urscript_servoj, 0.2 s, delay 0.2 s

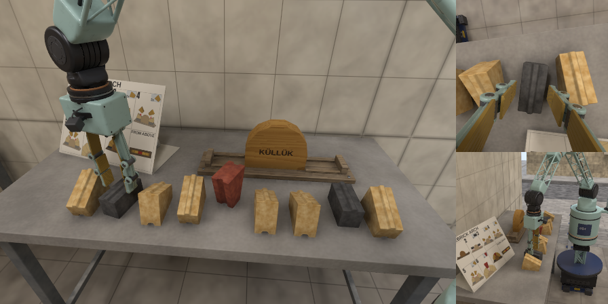R joints 25 44 94 0 43 -100, 780 -356 89, -1 0 -100, 97 -26 -1, 68. Torso joints 20. Camera 432 149 514, 8 -84 -53, -100 -9 0
servoj([0.4417, 0.7650, 1.6395, -0.0053, 0.7429, -1.7488])
rq_move(157)
set_torso([0.020])

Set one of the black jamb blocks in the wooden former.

servoj([0.4422, 0.8075, 1.6542, -0.0054, 0.6838, -1.7488])
